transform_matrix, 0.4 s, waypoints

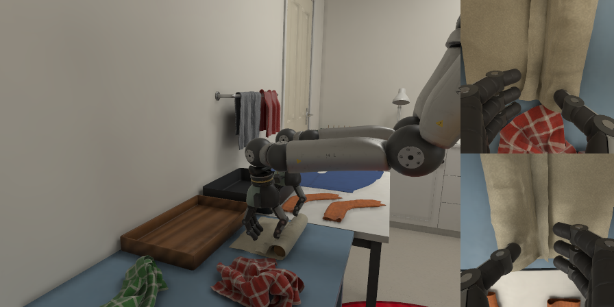R 562 -120 60, -6 12 -99, 100 0 -6, 38, tips 0 -29 145, 23 27 146, 0 27 147, -23 27 147. L 566 66 60, -6 -11 -99, -100 0 6, 39, tips 0 29 145, 23 -27 146, 0 -27 146, -23 -27 147. Camera 283 869 448, 43 -88 -19, -90 -44 0
right matrix: 0.003 0.998 -0.060 0.562 0.992 0.004 0.123 -0.120 0.123 -0.060 -0.991 0.060; gripper: 0.038; thumb: 0.000 -0.029 0.145; index: 0.023 0.027 0.146; middle: 0.000 0.027 0.147; ring: -0.023 0.027 0.147
left matrix: 0.010 -0.998 -0.063 0.566 -0.994 -0.003 -0.113 0.066 0.112 0.064 -0.992 0.060; gripper: 0.039; thumb: 0.000 0.029 0.145; index: 0.023 -0.027 0.146; middle: 0.000 -0.027 0.146; ring: -0.023 -0.027 0.147

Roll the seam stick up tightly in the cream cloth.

right matrix: -0.003 1.000 -0.002 0.559 0.990 0.004 0.144 -0.119 0.144 -0.002 -0.990 0.057; gripper: 0.039; middle: 0.000 0.028 0.146
left matrix: 0.000 -1.000 -0.008 0.562 -0.991 0.001 -0.132 0.064 0.132 0.008 -0.991 0.055; middle: 0.000 -0.028 0.146
